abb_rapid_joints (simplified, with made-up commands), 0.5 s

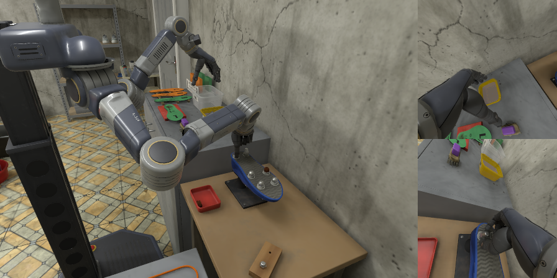R joints 70 68 -81 85 91 -69 -44, 502 -302 158, 0 0 -100, 61 79 0, 14, tips 15 27 124, 15 68 126, 6 44 69, -10 40 62, -22 40 56. L joints -64 76 41 82 -62 -97 -1, 521 -50 363, 0 0 -100, -100 0 0, 96, tips 15 12 123, 21 -106 124, 4 -106 125, -13 -107 122, -28 -104 102. Torso joints 602. Base. Camera 23 -895 608, 46 76 -47, 86 -52 0
T_ROB_R: MoveAbsJ [70.1,67.5,-80.8,85.0,91.5,-68.8,-44.3], v10, fine, tool0;
T_ROB_R: g_MoveTo 14.1;
T_ROB_R: Set_thumb [15.4,26.6,124.1];
T_ROB_R: Set_index [15.2,67.5,125.6];
T_ROB_R: Set_middle [6.1,43.9,69.2];
T_ROB_R: Set_ring [-9.8,40.3,62.1];
T_ROB_R: Set_little [-21.8,39.8,55.8];
T_ROB_L: MoveAbsJ [-63.7,76.2,41.0,82.3,-61.7,-97.0,-0.7], v10, fine, tool0;
T_ROB_L: g_MoveTo 96.0;
T_ROB_L: Set_thumb [15.1,12.0,123.1];
T_ROB_L: Set_index [21.1,-105.7,124.2];
T_ROB_L: Set_middle [4.0,-106.2,125.3];
T_ROB_L: Set_ring [-12.5,-106.9,121.5];
T_ROB_L: Set_little [-28.1,-104.4,102.2];
Set_torso [602.2];
Set_base [0.0,0.0,0.0];

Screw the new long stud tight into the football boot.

T_ROB_R: MoveAbsJ [74.1,66.3,-81.4,89.0,90.7,-69.6,-44.0], v50, fine, tool0;
T_ROB_R: g_MoveTo 14.4;
T_ROB_R: Set_thumb [15.2,26.6,124.1];
T_ROB_R: Set_index [15.5,66.6,125.5];
T_ROB_R: Set_middle [6.1,44.2,73.0];
T_ROB_R: Set_ring [-9.8,40.4,65.0];
T_ROB_R: Set_little [-21.9,39.7,59.2];
T_ROB_L: MoveAbsJ [-63.6,76.2,41.0,82.1,-61.7,-96.9,-0.6], v10, fine, tool0;
Set_base [-0.1,0.1,0.0];
